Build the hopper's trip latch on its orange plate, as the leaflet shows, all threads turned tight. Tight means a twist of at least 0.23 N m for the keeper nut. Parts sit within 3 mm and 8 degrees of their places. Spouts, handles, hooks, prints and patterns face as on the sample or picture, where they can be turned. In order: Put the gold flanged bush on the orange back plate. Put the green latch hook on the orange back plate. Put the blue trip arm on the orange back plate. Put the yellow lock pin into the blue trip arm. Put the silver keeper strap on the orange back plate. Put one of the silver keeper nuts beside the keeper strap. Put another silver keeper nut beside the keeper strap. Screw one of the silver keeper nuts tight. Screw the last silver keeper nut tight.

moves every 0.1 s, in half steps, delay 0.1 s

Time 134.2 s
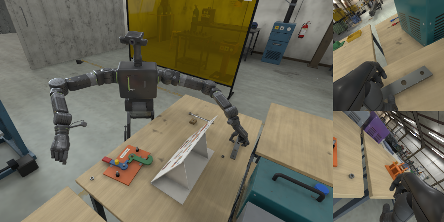C534 R385681394497593463540467415020t516522607i517572608m506544574r490540566l479539560e337632500 L629698456489598483414500551027t517482606i516424608m506456574r490459566l479461559e590644553

L500498503
hold
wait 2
L497502503
L497510503499498499500
L497522503
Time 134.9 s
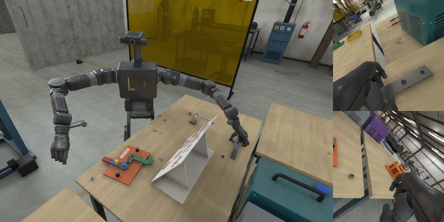C534 R385680394497593463540467415020t516522607i517572608m506544574r490540566l479539560e337632500 L629700457490598482414500551027t517482606i516424608m506456574r490459566l479461559e590644554

L499530501t500498500i501503500
L499526501t500495500i501505500
L499516501i500505500
Li500505500
L499498501i500505500
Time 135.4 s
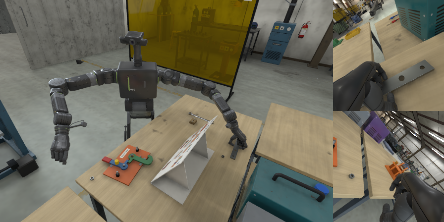C534 R385680394497593463540467415020t516522607i517572608m506544574r490540566l479539560e337632500 L629705457490598482414500550020t517478606i517429608m506456574r490459566l479461559e589646553

Lt500499500i501505500
Lt500501500i501503499
Lt500494498i501508496m500500497r500500498l500499498
Lt501488496i502513493r500500497l501500497
Lt501486496i502514493m500500497
Lt501484495i503517493m500500497r500500497l501499498
